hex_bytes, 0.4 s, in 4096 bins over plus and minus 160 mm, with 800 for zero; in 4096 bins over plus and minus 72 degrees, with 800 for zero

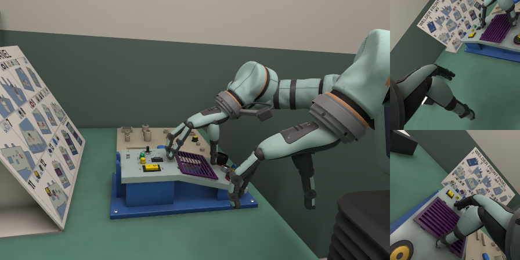R 10 226 549, -17 98 -10, -96 -19 -22, 81, tips 12 -8 104, 20 87 105, 5 87 105. L 114 190 332, 0 100 0, 100 0 -2, 81, tips 13 10 103, 17 -88 105, 3 -88 105. Base. Camera 294, 2 29 96, 100 -7 0

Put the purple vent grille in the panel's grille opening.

7F87E07B17A37B47DE000800800800800800800800800800800800800800800800000800800800800800800800800800800800800
